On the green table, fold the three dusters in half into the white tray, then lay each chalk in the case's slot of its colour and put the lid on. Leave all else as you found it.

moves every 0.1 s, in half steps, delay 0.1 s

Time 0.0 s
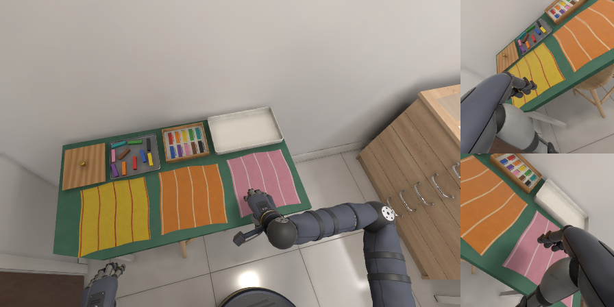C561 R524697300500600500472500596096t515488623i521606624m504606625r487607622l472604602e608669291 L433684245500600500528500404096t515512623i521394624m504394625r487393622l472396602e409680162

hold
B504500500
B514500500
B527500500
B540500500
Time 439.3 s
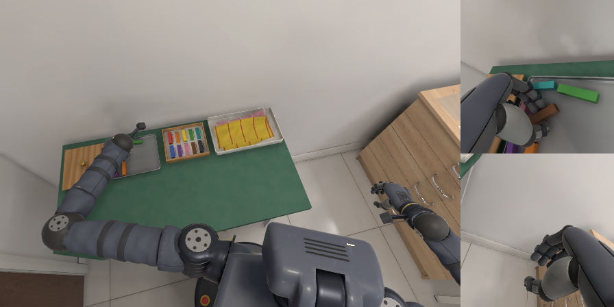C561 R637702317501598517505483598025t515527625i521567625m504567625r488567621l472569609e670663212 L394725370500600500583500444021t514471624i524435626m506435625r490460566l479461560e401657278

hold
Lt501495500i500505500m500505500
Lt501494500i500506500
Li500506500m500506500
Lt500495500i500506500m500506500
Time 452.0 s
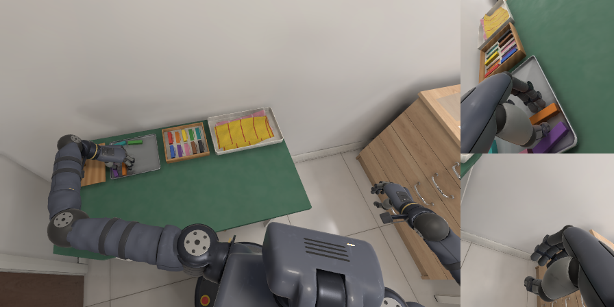C561 R637702317501598517505483598025t515527625i521567625m504567625r488567621l472569609e670663212 L397725353500600500403500476022t515472625i524435625m506435625r490459566l478461559e402661281

Li500505500m500505500
Lt500494500i500505500m500505500
Lt500499500i500505500m500501500
Lt501496498i500501499m500502499
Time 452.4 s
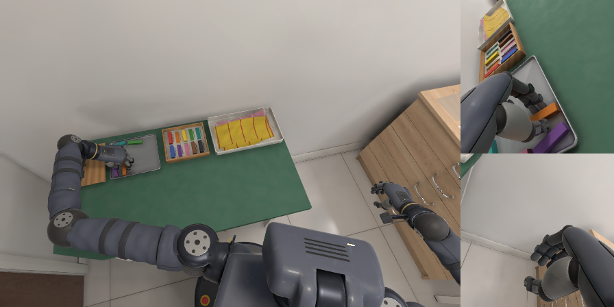C561 R637702317501598517505483598025t515527625i521567625m504567625r488567621l472569609e670663212 L397725353500600500403500476011t515466625i524440626m506440626r490459566l478461559e402661281

Lt501491497i499503499m500503498r500500498l501500499
Lt502486495i499504498m500505497r500500497l501499497
hold
Li499506498m500506498r500500497l501500497
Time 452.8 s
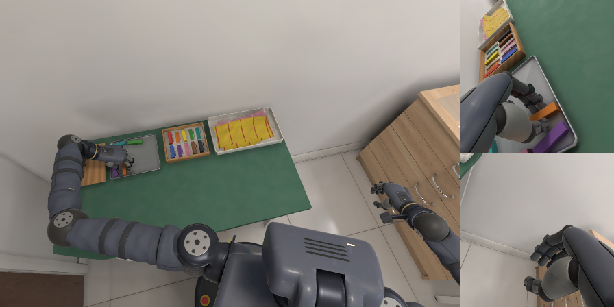C561 R637702317501598517505483598025t515527625i521567625m504567625r488567621l472569609e670663212 L397725353500600500403500476010t515465624i524440626m506440625r490459564l479460557e402661281

Lt501489497r500500497l500500498
Ll500500498
Lr500500497l500500498
L500498500
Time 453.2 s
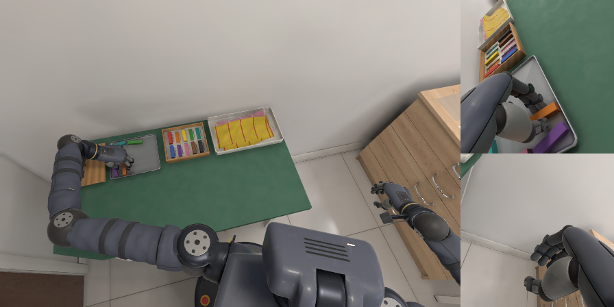C561 R637702317501598517505483598025t515527625i521567625m504567625r488567621l472569609e670663212 L397725353500600500403500476010t515465624i524440625m507440626r490460561l479460554e402661281

L500492500r500500497l500499498
L500484500
L503474503
L509468507m499506497r499499499l500499499
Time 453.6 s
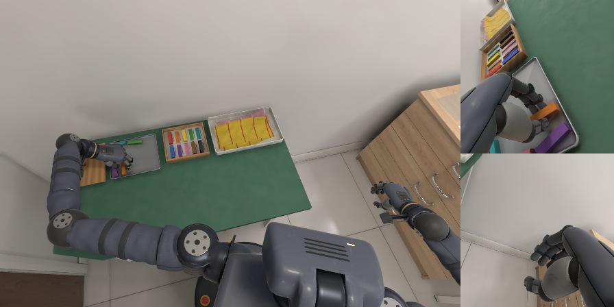C561 R637702317501598517505483598025t515527625i521567625m504567625r488567621l472569609e670663212 L397723353500600500403500476010t515465624i524440625m507440626r491460558l479459552e401660280

L520470516
L534474526
L546476535r500499499
L552478541
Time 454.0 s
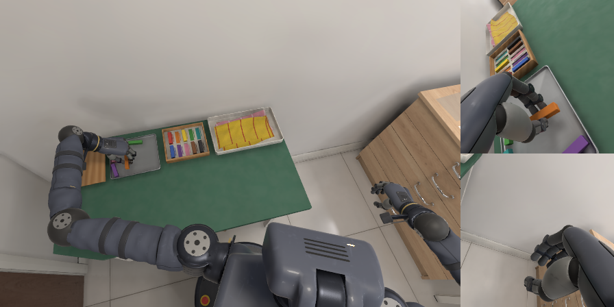C561 R637702317501598517505483598025t515527625i521567625m504567625r488567621l472569609e670663212 L403717358500600500403500476009t515465624i524440625m506440625r490459557l478458551e402660281

L556486544
L559494547r500499499
L561498549500498500500
L561500547
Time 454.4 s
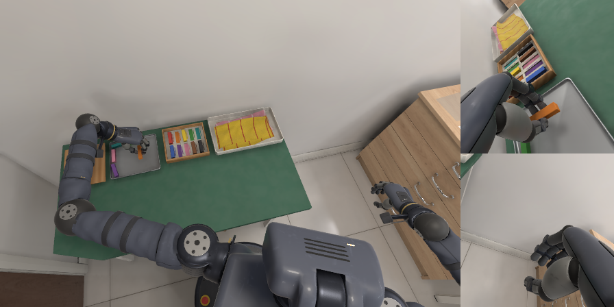C561 R637702317501598517505483598025t515527625i521567625m504567625r488567621l472569609e670663212 L416714368500600500403499476009t515465624i524440625m506440625r490458556l478458551e403661288

L559500547
L561500547
L561500549
L561500547
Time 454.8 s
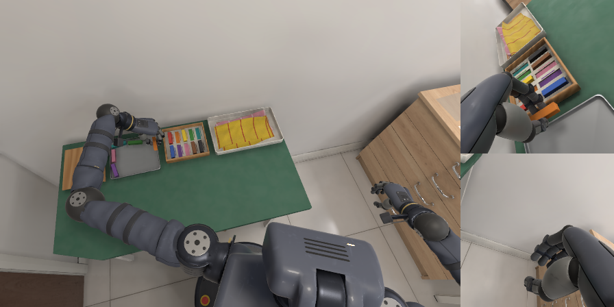C561 R637702317501598517505483598025t515527625i521567625m504567625r488567621l472569609e670663212 L429714378499600500403499475009t515465624i524440625m506440625r490457556l478458551e406663297

L558504545
L553508543
L547514537
L538520531
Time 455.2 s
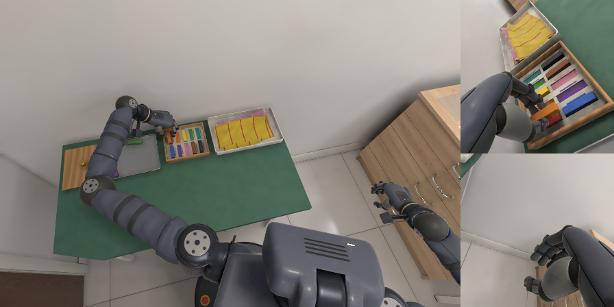C561 R637702317501598517505483598025t515527625i521567625m504567625r488567621l472569609e670663212 L442715388499600500403499475009t515465624i524440625m506440625r490457556l478458551e410666307

L527524522
L517524513
L508522504
L500516500
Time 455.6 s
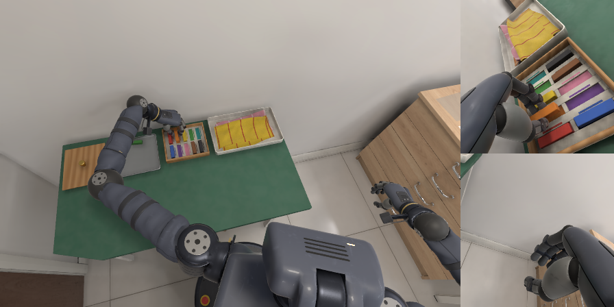C561 R637702317501598517505483598025t515527625i521567625m504567625r488567621l472569609e670663212 L447721392499600500403499475009t515465624i524440625m506440625r490457556l478458551e414668312

L500508500
L500502500t500489496m500505498
hold
hold
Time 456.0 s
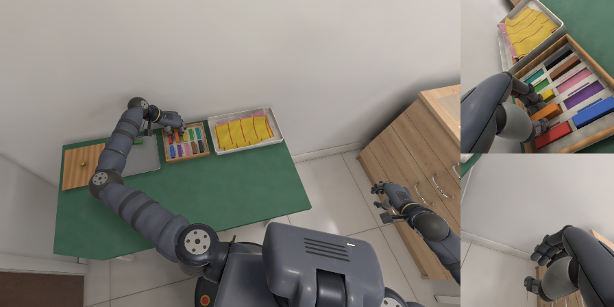C561 R637702317501598517505483598025t515527625i521567625m504567625r488567621l472569609e670663212 L447722393499600500403499475009t515465624i524440625m506440625r490457556l478458551e414668313

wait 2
L501500497
L501502497e498492501
L500504500
L500504500
